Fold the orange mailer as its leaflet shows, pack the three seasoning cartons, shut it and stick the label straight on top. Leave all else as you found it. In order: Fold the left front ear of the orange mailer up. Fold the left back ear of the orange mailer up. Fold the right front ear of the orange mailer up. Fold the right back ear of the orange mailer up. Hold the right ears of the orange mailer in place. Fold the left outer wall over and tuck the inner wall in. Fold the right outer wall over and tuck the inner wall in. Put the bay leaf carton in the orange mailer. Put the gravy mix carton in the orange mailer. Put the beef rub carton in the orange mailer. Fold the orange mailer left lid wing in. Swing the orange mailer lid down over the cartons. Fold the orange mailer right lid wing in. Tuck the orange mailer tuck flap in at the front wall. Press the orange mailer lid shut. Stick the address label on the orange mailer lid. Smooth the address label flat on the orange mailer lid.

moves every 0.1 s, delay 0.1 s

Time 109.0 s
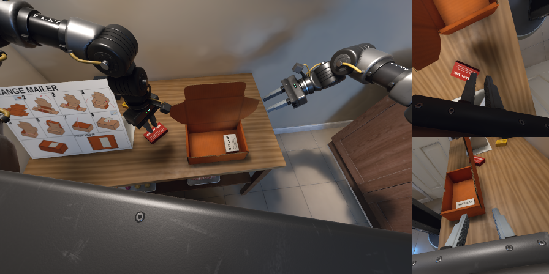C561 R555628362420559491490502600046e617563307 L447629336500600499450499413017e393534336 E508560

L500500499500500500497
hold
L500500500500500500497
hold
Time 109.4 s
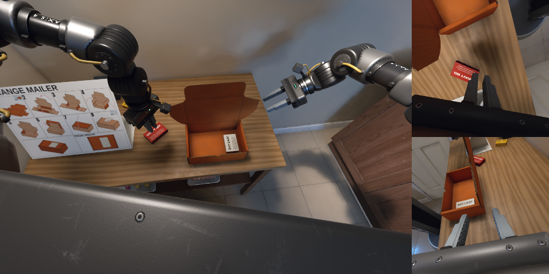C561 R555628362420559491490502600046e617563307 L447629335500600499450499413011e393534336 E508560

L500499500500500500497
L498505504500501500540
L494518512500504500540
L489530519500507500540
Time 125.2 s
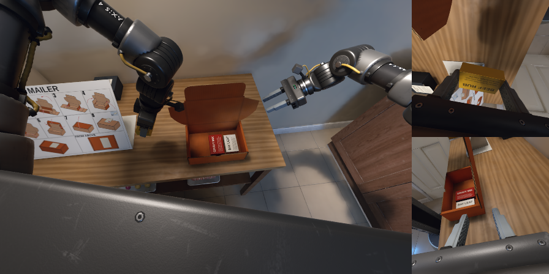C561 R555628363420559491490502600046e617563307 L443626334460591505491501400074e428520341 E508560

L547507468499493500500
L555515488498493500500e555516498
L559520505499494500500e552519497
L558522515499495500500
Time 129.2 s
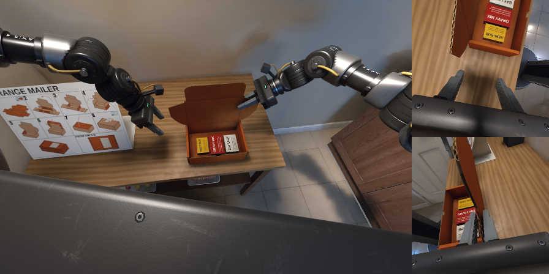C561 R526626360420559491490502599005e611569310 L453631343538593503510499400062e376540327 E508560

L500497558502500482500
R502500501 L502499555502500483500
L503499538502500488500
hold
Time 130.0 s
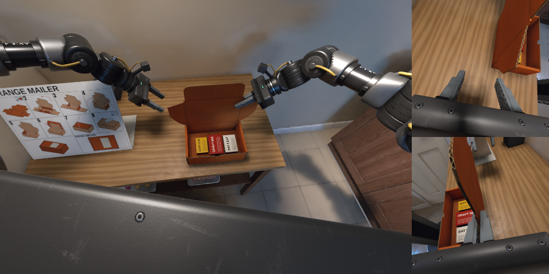C561 R525626360420559491490502599003e609569311 L453630366560580506510500400058e369548322 E508560

L500500500
hold
R501499499
hold
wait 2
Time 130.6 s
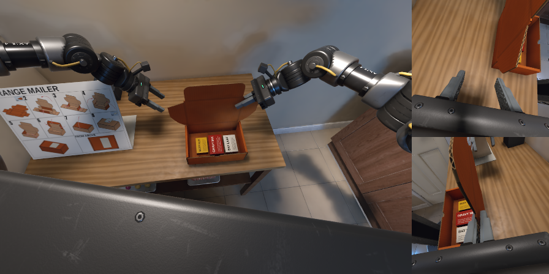C561 R525626360420559491490502600003e610569310 L453630366560580506510500400058e369548322 E508560

L507500500e505496505
L513500500e508497508
L518499500
R500500500 L517500499
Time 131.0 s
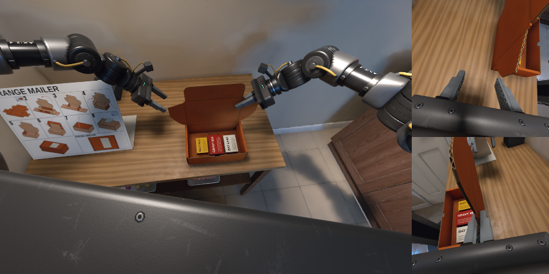C561 R525626360420559491490502600003e610570310 L456630366560580506509500400058e371548323 E508560

L512499494
L505499488
L502499483500500499500
L504500480500500498500
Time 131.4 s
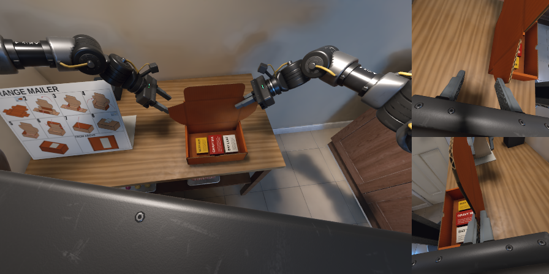C561 R525626360420559491490502599003e609569310 L460630362560580506510500400058e372548324 E508560

L509500479500500496500
L514500478500500494500
L519500480501500491500
L525500482501500488500
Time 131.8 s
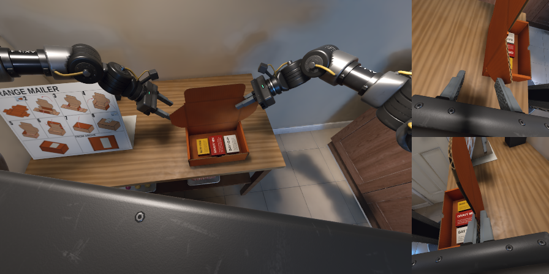C561 R525626359420559490489502599003e609569311 L463630356564577506510500400058e370550322 E508560

L529501487501500485500
L531501492501500484494e502520500
L530501496502500487500
R499500500500501501500 L528500498501500491485
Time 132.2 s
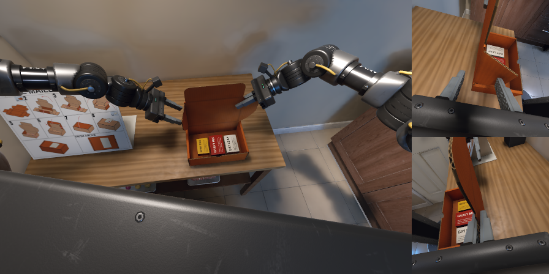C561 R525625360420560490490502599003e610569311 L475630351578562507509500400052e370558321 E508560

L526500500
L522500503500499498482
L515500507
L508500508500500500478
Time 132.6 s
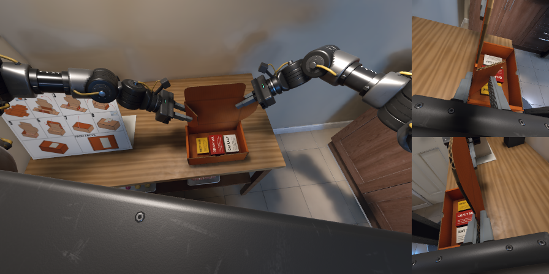C561 R525625360420559490490502599003e610569310 L483630352581559507510499400026e374561325 E508560

L502500508
L499500506500501500493
L498500505500500500495
L499500504499500500500
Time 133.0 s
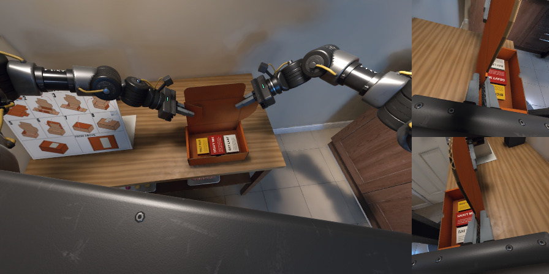C561 R525625360420559490490502599003e610569311 L483630354581559507509499400007e375561325 E508560

hold
L500500502
hold
hold
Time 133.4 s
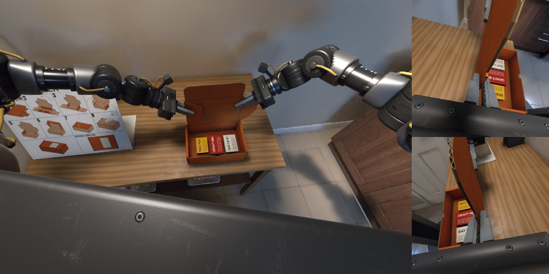C561 R525625360420559491490502600003e610569310 L483630355581559506508498400006e376561326 E508560

hold
R500500499500500501521
hold
hold
hold
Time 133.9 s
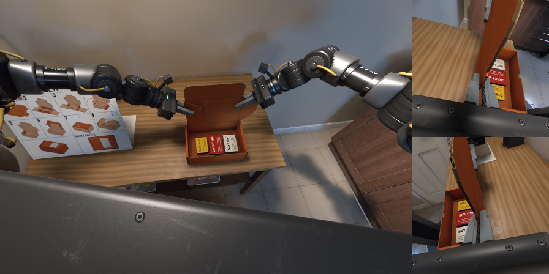C561 R525625360420559491490502600010e610569310 L483630355581559506508498400006e376561326 E508560

hold
hold
R510500501500500500519
R527502502
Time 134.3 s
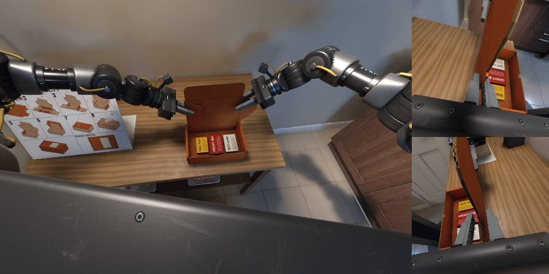C561 R525625360419559491490502600030e610570310 L483630355581559506509498400006e376561326 E508560

R543503503501500500522
R550504503
R551505505
R551506507
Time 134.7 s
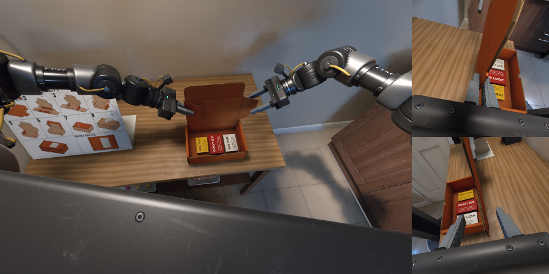C561 R543627361419559491490501600059e616567307 L483630355581559506509499400006e375561326 E508560

R540507514
R521506524
R501505531501500500500
R489504530
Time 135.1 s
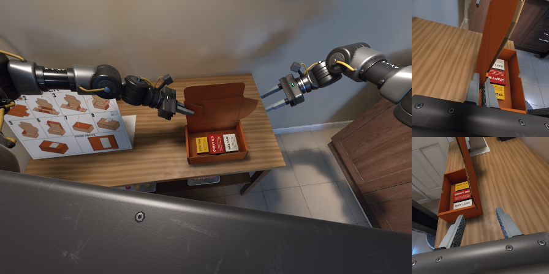C561 R553629367419558491490501600059e613564310 L483630355580559506509499400006e375561326 E508560

R481503521
R476501508
R478500497
R488500490
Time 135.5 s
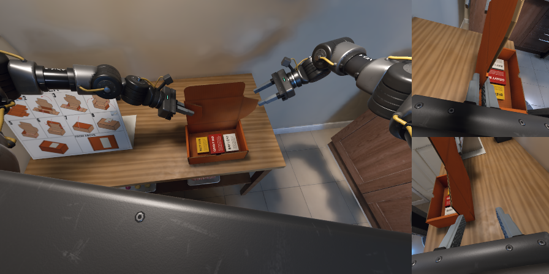C561 R547630374419559492490500600059e601563316 L483630355581559506509498400006e376561326 E508560

R495500485
R496500481
R496500478
R494500476
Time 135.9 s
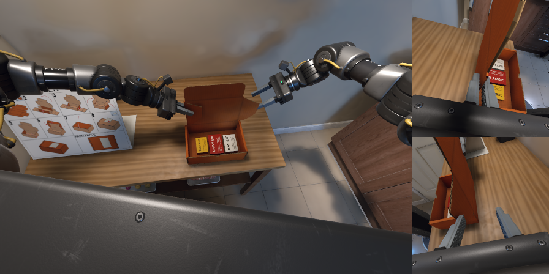C561 R545630367420559492490500600059e610567311 L483630355581559506508498400006e376561326 E508560

R488499476500500500500e521507484
R483499477
R477499480
R473499484
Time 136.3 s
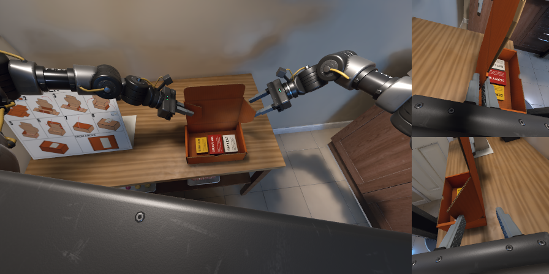C561 R540630360420559492490500600059e615569307 L483630355581559506508499400006e376561326 E508560

R471499488500500501494
R473499491
R475500494500500500485
R477500497
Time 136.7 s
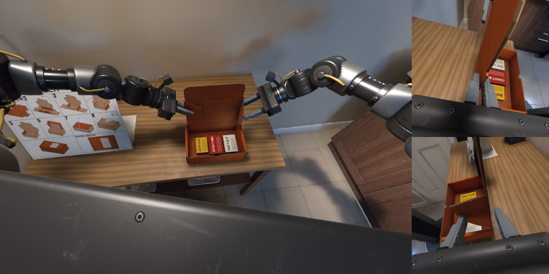C561 R530630355419559492490500600047e616573305 L483630355581559506508498400006e376561326 E508560

R481500501500500500481
R488500505
R493501507500500500477
R498501507
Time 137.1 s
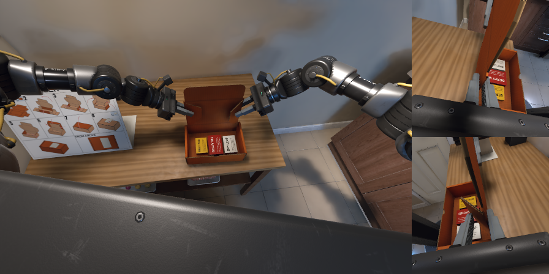C561 R524630356420559492491500600021e612574307 L483630355581559505508498400007e376561326 E508560

R500501505499500500486
R500501504
R500501504
R500501502499500500500
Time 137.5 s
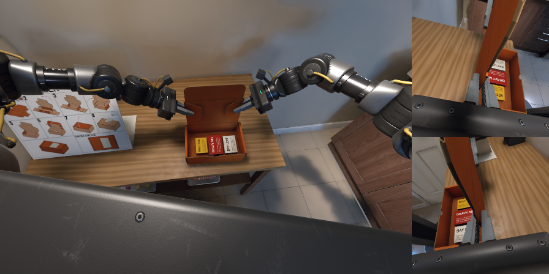C561 R524630358420559492490501600006e610573309 L483630355581559505508498400007e376561326 E508560

hold
hold
hold
R501502495508500501500 L501501495507499501500
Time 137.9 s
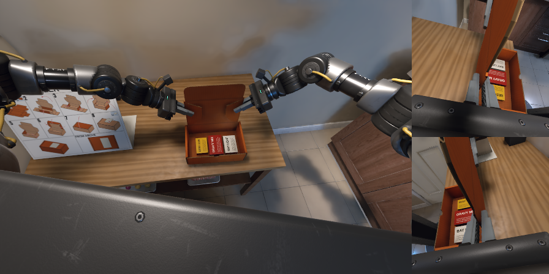C561 R524630358420559491490501599006e609573310 L483630355581559506508498400007e376561326 E508560

R501502490515500501500 L501501490515499501500
R502503486520501502500 L502502485520499501500
R502504485520501502500 L502503485521499501500
R501505486520501502500 L502504486520499501500
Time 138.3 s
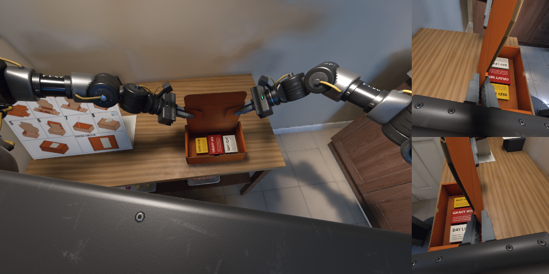C561 R524630355419558502490483598006e615576305 L483631351580558516508517402007e373563324 E508560

R501505487520501502500 L502505487520499501500
R501506487520501502500 L502506487520499501500e495520490
R501507486519501502520 L502506487519499501500e497522490
R501506488513501501500 L501505491512499500500
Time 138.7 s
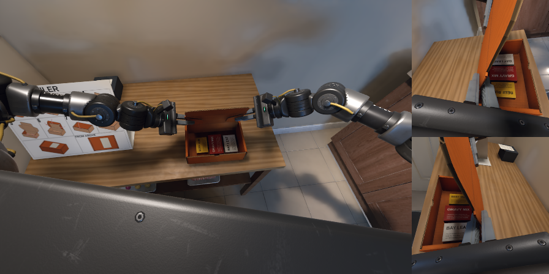C561 R525632349418554518491455589006e625583292 L484633346578552533508545411007e371571319 E508560

R502505491506501500521
R508503496501504494500
R516499499499508487506 L500501500501500500500
R521497500499511483500e508476505 L501504496507500500500
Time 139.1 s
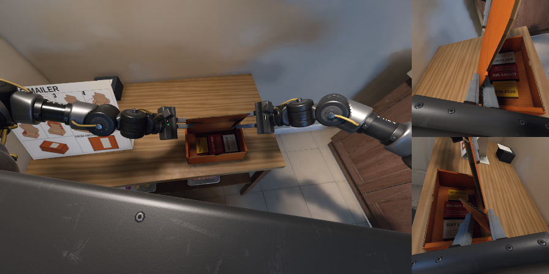C561 R527634347421556524491451587029e627584289 L484633345578551536508549413006e370573318 E508560

R523496500499512481500e506474508 L501507491513500501500
R522495499499511481500 L501509489517499501500
R519491498499510482506 L500510489519499501500
R515476491499507487500 L500511490519500501500
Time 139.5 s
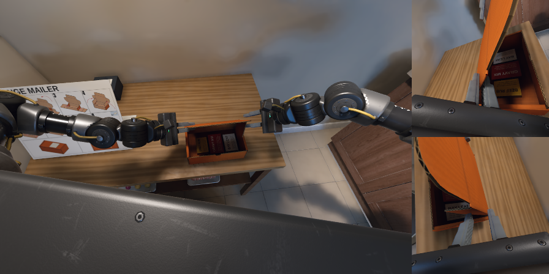C561 R535632346441573533493454588034e629575292 L484635342578545544507563422006e370579315 E508560

R509460483499504492506 L500512490519500502500
R498453474499502496500 L500512491519500502500
R484459469498501498505 L500512492517499502500
R466474467497500498500 L499509495512500501500
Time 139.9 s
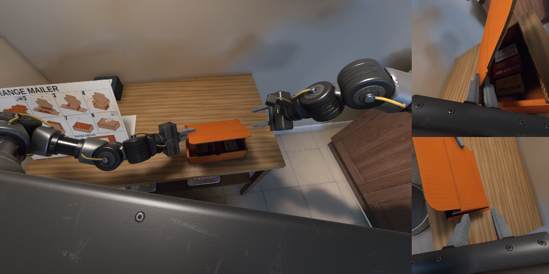C561 R537618340450579536494455589046e630564295 L484639338577534554506580440006e371593308 E508560

R452487469497500498506 Le504508497
R443498474497500498500e442485548
R439502480498501498505e431486549
R439505486e426490542
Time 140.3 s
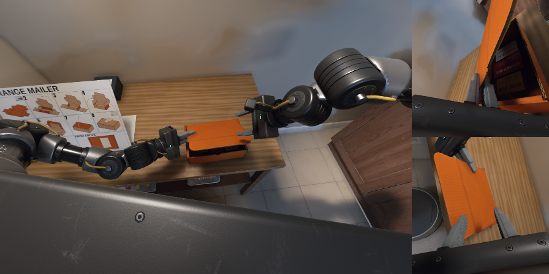C561 R517614328453581534493458591057e609555313 L484640337577531556505584447006e372597305 E508560

R438507490498500498505e424493536
R438507494
R441506494498501499500e428490520
R460504496499501499500e451491512
